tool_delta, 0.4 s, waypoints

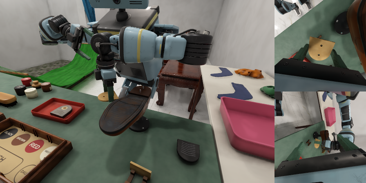R -228 121 677, 81 49 -31, 46 -87 -17, 110. L -115 275 486, 1 100 1, 43 1 -90, 74. Base. Camera 400, 2 47 88, 100 -3 0

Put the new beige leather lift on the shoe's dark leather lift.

R500500500 L508504460500500552490
